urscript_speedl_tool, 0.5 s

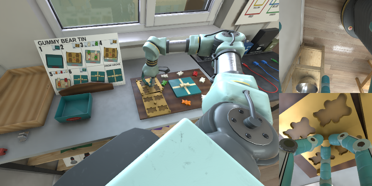R 63 494 487, 0 100 0, -67 0 -74, 9, tips 0 -13 145, 12 8 145, -10 6 145. L -463 357 -179, 0 100 0, 58 0 82, 142, tips 0 82 147, 71 -41 147, -71 -41 147. Base. Head -37 50. Camera 526, 0 77 64, 100 0 0

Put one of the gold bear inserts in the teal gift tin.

speedl(in_tool([-0.001, -0.001, -0.041, 0.00, 0.00, 0.00]), a=5) # right
rq_move(239) # right
set_thumb([0.000, 0.000, 0.000]) # right
set_index([0.000, 0.000, 0.000]) # right
set_middle([0.000, 0.000, 0.000]) # right
speedl(in_tool([0.000, 0.000, 0.000, 0.00, 0.00, 0.00]), a=5) # left
rq_move(0) # left
set_thumb([0.000, 0.000, 0.000]) # left
set_index([0.000, 0.000, 0.000]) # left
set_middle([0.000, 0.000, 0.000]) # left
set_base([0.000, 0.000, 0.000])
set_head([0.00, 0.00])
